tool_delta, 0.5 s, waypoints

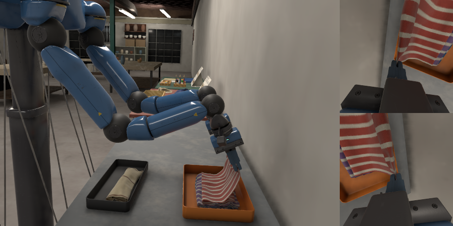R 238 383 916, 42 91 -2, 91 -42 -4, 3. L 246 383 1128, 42 91 -2, -91 42 5, 3. Base. Camera 1342, 1 22 98, 100 -4 0

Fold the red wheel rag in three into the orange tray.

R500504518506500500503 L499496518494500500502 B500500500
